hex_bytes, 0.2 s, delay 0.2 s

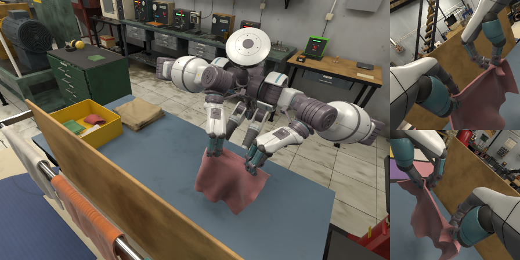R 98 504 539, 0 100 -5, -12 -5 -99, 0, tips 22 52 151, 32 70 155, 6 68 153. L 219 495 453, -27 95 -14, 84 31 45, 0, tips 22 -49 152, 31 -69 154, 6 -64 153. Base. Camera 825, 3 61 79, 100 -5 0

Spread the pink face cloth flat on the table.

800800800800800800FFF800800800800800800800800800800800800800800800FEB800800800800800800800800800800800800
